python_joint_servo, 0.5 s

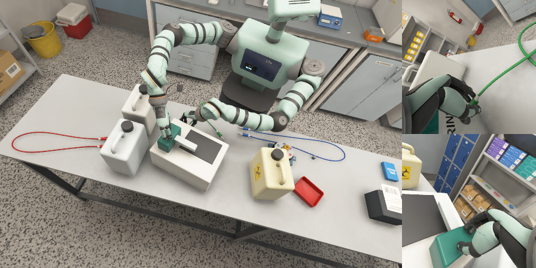R joints 104 53 -85 59 137 -65 13, 662 -161 202, -8 18 -98, 85 52 3, 25, tips 13 21 104, 20 59 105, 5 59 104. L joints 80 10 -52 70 92 -77 -10, 510 -160 53, 22 -1 -97, 6 100 0, 17, tips 14 -25 105, 20 -54 105, 5 -55 106. Torso joints 235. Base. Camera 991 81 853, -50 -18 -85, -48 87 11
right.servo_j([1.820, 0.926, -1.478, 1.024, 2.398, -1.141, 0.232])
right.gripper.move(0.025)
right.move_thumb(0.013, 0.021, 0.104)
right.move_index(0.020, 0.059, 0.105)
right.move_middle(0.005, 0.059, 0.104)
left.servo_j([1.401, 0.173, -0.900, 1.214, 1.607, -1.340, -0.171])
left.gripper.move(0.017)
left.move_thumb(0.014, -0.025, 0.105)
left.move_index(0.020, -0.054, 0.105)
left.move_middle(0.005, -0.055, 0.106)
torso.move(0.235)
base.move(0.000, 0.000, 0.000)

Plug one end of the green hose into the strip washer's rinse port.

right.servo_j([1.796, 0.901, -1.482, 0.995, 2.408, -1.152, 0.217])
right.gripper.move(0.035)
right.move_thumb(0.012, 0.021, 0.105)
right.move_index(0.020, 0.059, 0.106)
right.move_middle(0.006, 0.077, 0.110)
left.servo_j([1.393, 0.191, -0.922, 1.280, 1.527, -1.317, -0.086])
left.gripper.move(0.014)
left.move_thumb(0.013, -0.027, 0.104)
left.move_index(0.020, -0.051, 0.105)
left.move_middle(0.006, -0.051, 0.105)
torso.move(0.234)
